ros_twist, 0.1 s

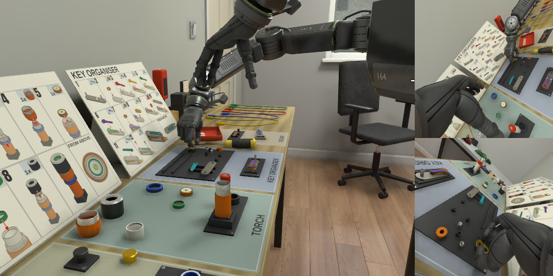R 580 -237 20, 0 1 -100, 47 88 0, 12, tips 14 22 91, 15 57 92, 6 37 62, -8 34 55, -18 33 50. L 540 92 242, 0 0 -100, -72 70 0, 81, tips 13 10 103, 18 -89 104, 3 -90 105, -11 -90 102, -24 -88 86. Base. Camera 661 693 307, -12 -95 -27, -99 13 -1

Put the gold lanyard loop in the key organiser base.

right_twist: {linear: {x: -0.004, y: -0.003, z: -0.017}, angular: {x: 0.00, y: 0.00, z: 0.00}}
right_gripper: {position: 0.012}
right_thumb: {thumb_x: 0.000, thumb_y: 0.000, thumb_z: 0.000}
right_index: {index_x: 0.000, index_y: 0.000, index_z: 0.000}
right_middle: {middle_x: 0.000, middle_y: 0.000, middle_z: 0.000}
right_ring: {ring_x: 0.000, ring_y: 0.000, ring_z: 0.000}
right_little: {little_x: 0.000, little_y: 0.000, little_z: 0.000}
left_twist: {linear: {x: 0.000, y: 0.000, z: 0.000}, angular: {x: 0.00, y: 0.00, z: 0.00}}
left_gripper: {position: 0.081}
left_thumb: {thumb_x: 0.000, thumb_y: 0.000, thumb_z: 0.000}
left_index: {index_x: 0.000, index_y: 0.000, index_z: 0.000}
left_middle: {middle_x: 0.000, middle_y: 0.000, middle_z: 0.000}
left_ring: {ring_x: 0.000, ring_y: 0.000, ring_z: 0.000}
left_little: {little_x: 0.000, little_y: 0.000, little_z: 0.000}
cmd_vel: {linear: {x: 0.000, y: 0.000}, angular: {z: 0.00}}
